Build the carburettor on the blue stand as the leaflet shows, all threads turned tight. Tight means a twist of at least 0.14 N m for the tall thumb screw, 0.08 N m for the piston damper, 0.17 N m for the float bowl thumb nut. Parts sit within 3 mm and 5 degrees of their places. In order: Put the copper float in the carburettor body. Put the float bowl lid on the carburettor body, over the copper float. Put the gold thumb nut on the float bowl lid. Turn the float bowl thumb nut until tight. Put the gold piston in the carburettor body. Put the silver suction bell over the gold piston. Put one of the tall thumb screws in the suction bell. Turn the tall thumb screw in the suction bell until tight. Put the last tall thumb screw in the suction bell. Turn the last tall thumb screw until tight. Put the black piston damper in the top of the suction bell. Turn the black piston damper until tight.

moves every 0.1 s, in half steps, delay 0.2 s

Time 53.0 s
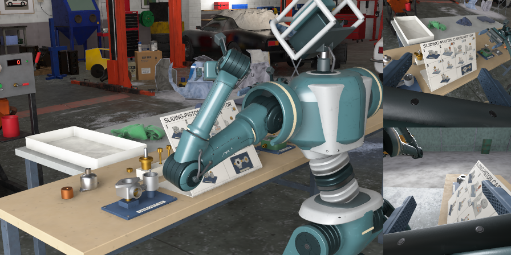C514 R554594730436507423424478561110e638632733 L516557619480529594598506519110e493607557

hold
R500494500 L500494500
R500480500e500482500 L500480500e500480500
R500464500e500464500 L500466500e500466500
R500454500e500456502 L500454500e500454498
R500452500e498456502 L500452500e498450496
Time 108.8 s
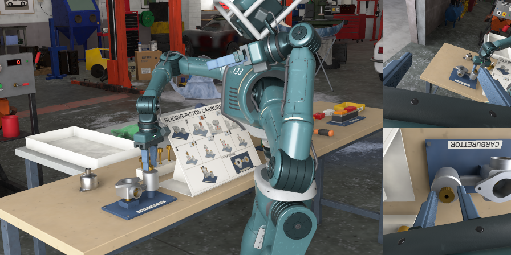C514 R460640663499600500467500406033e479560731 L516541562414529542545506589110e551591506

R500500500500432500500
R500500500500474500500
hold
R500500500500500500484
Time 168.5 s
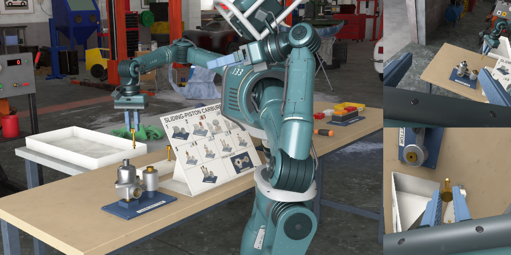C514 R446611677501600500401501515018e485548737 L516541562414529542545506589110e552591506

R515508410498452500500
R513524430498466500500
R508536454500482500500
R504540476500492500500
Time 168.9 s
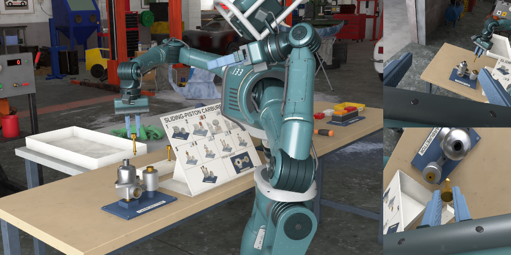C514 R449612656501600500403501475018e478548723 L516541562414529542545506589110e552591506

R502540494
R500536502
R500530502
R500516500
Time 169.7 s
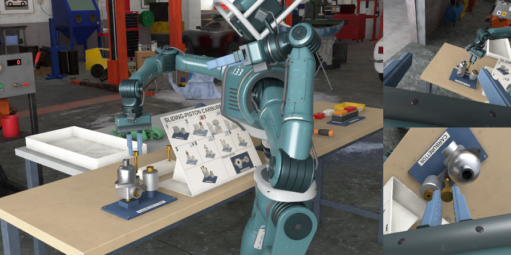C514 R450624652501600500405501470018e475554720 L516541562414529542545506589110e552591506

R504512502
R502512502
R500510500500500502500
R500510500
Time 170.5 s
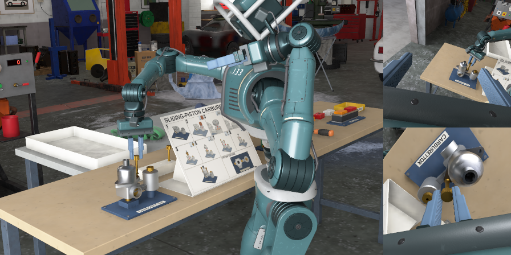C514 R450628652498600499405498470018e476556721 L516541562414529542545506589110e552591506

R500504500
hold
hold
hold
R500502500500546500500e500492498
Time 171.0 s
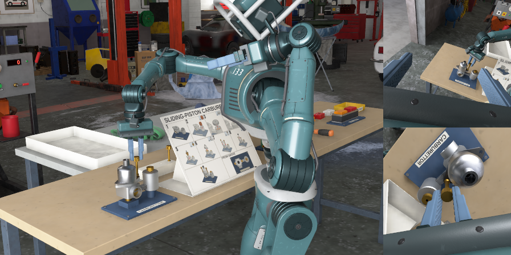C514 R450628652498600499405498470018e475556721 L516541562414529542545506589110e552591506

R500502502500592500500
R500502502500610498500
R500502502500610498500
R500502502498608500500e500490496
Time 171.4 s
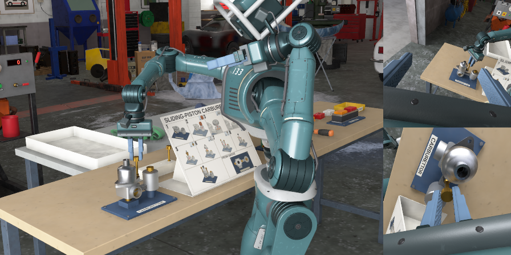C514 R450628652498600500403499524018e475555721 L516541562414529542545506589110e551591506

R500502502498610500500
R500502502500610498500
R502502502500610498500
R502502502500610500500
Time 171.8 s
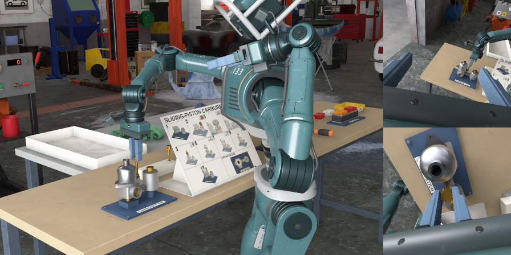C514 R450628652498600500452500588018e475553720 L516541562414529542545506589110e551591506

R502502502500610498500e502490500
R502502502498610498500
R502502502498610500500
R502502502500610500500
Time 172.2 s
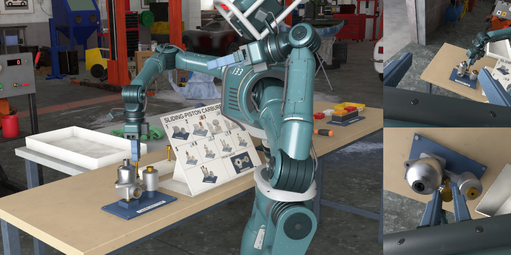C514 R450628652498600499532501595018e476551720 L516541562414529542545506589110e551591506

R502502502500608498500e500488494
R502502502498608498500
R502502502500602500500
R502502502500564500500
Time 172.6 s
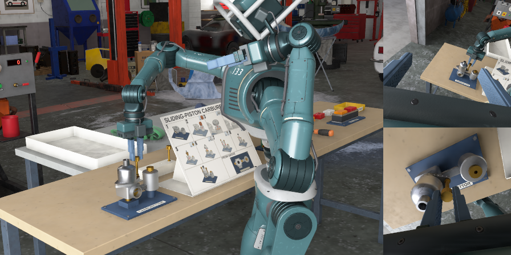C514 R450628652498600499592502540018e476549719 L516541562414529542545506589110e551591506

R502502502500524500500
hold
hold
R500500500500500500500
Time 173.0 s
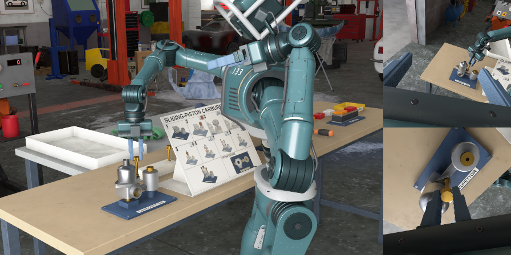C514 R450628652498600499599502512018e476548719 L516541562414529542545506589110e551591506

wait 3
R500500500500500500510
hold
hold
R500500500
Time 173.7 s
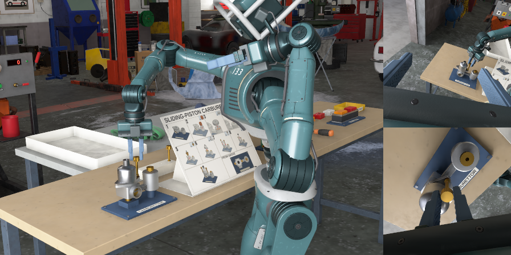C514 R450628652498600499599502512028e476548719 L516541562414529542545506589110e551591506

R500500500500496500500
R500500500500460500500
R502500500500416500500
R502500500500394500500
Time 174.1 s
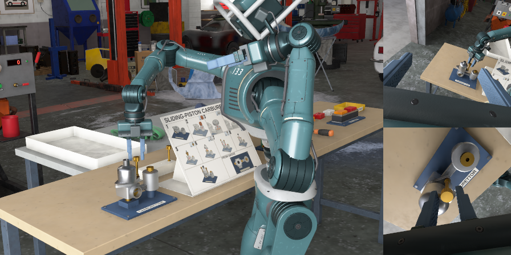C514 R451628652498600499597502524028e476549719 L516541562414529542545506589110e551591506

R500500500500390500500
R500500500502390500500
R500500500500390502500e500502500
R500500500500390502500
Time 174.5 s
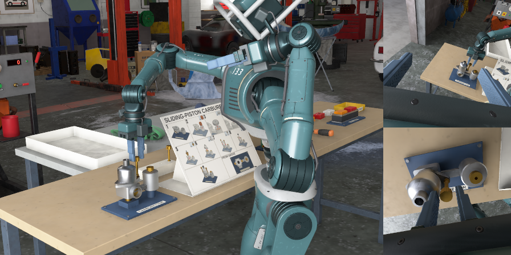C514 R451628652499600500549501587028e476552720 L516541562414529542545506589110e551591506

R500498500500390500500
R500500500500390500500
R498500500500390500500
R500500500500388500500
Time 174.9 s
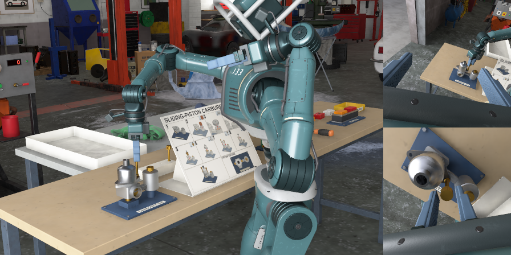C514 R451628652499600499469500595028e476553720 L516541562414529542545506589110e551591506

R500500500500388502500e500504502
R500500500500390502500
R500500500500390500500
R500500500502390500500
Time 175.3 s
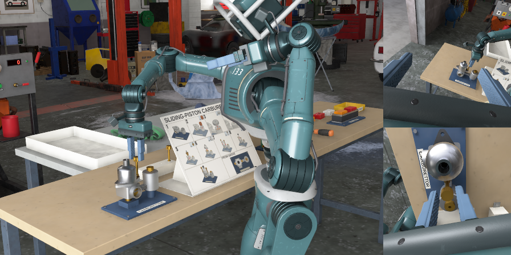C514 R451628652498600499409499541028e476555721 L516541562414529542545506589110e551591506

R500500500500390502500e500500500
R502500500500390500500
R500500500500390500500
R500502500500390500500
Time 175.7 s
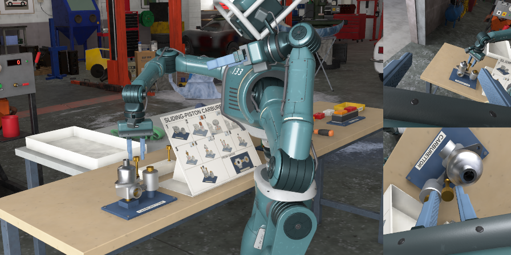C514 R451628652498600499409498459028e476555721 L516541562414529542545506589110e551591506

R500500500500390500500
R500500500502390502500
R498500500500390502500e500496498
R500500500500388500500
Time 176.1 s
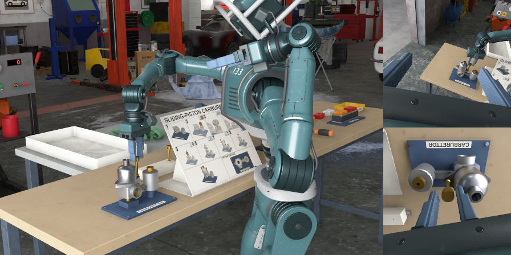C514 R451628652498600499469499405028e475557722 L516541562414529542545506589110e551591506

R500500500500388500500
R500500500502390500500
R500500500502394500500
R500500500500428500500
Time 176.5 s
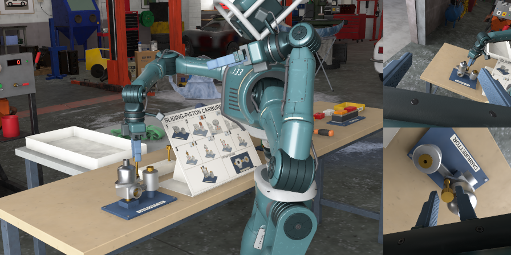C514 R451628652499600499550500413028e475558722 L516541562414529542545506589110e551591506

R500500500500472500500
R500500500500494500500
R500500500500500500471
hold
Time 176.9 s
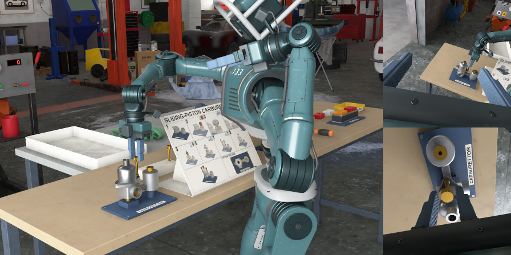C514 R451628652499600500575501434028e475559722 L516541562414529542545506589110e551591506

hold
hold
R500500500500502500500
R500500500500538500500
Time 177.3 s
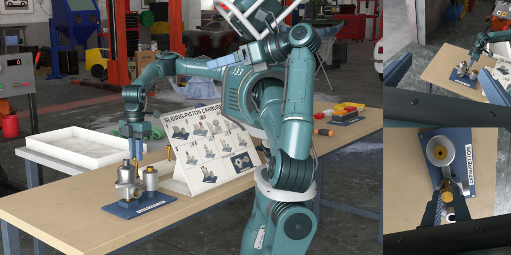C514 R451628652499600499575501434018e475559722 L516541562414529542545506589110e551591506

R500500500500582500500e500492498
R500500500500604500500
R500500500500608500500
R500500500500610500500
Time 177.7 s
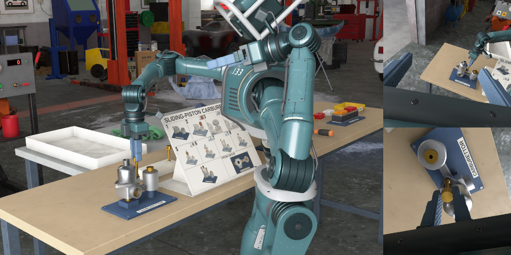C514 R451628652499600499534500406018e475558722 L516541562414529542545506589110e551591506

R500500500500610500500e500492498
R500500500500612500500
R500500502498610500500
R500500502498610500500
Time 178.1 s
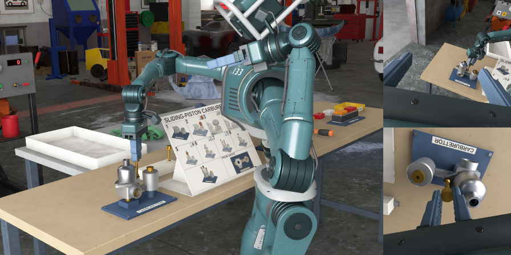C514 R451628652498600500452499412018e475557721 L516541562414529542545506589110e551591506

R500500502500610500500e500492498
R500500502500612500500
R500500502500610500500
R502500502498610500500
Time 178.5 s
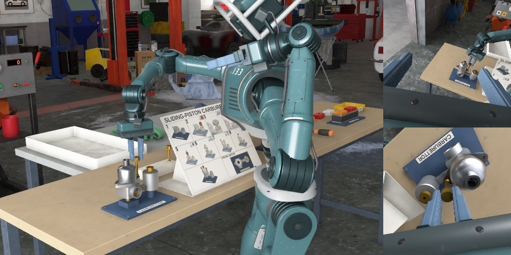C514 R450628652498600500403498477018e475556721 L516541562414529542545506589110e551591506

R502500502498612500500e502492502
R502500502500612498500
R502500502500610498500
R502500502500610498500e500490496
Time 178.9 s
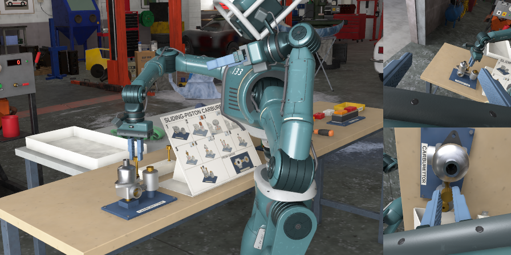C514 R450628652498600499418499557018e475554721 L516541562414529542545506589110e551591506

R502500502500610498500
R502500502500608498500
R504500502498610498500
R504500500498612498500
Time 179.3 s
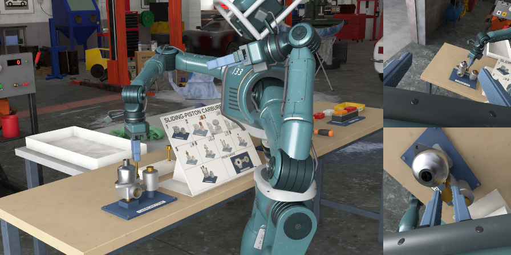C514 R450628652498600500486500599018e475553720 L516541562414529542545506589110e551591506

R504500500498612498500e500488494
R502500500498610498500
R502500500500610498500
R502500500500610500500
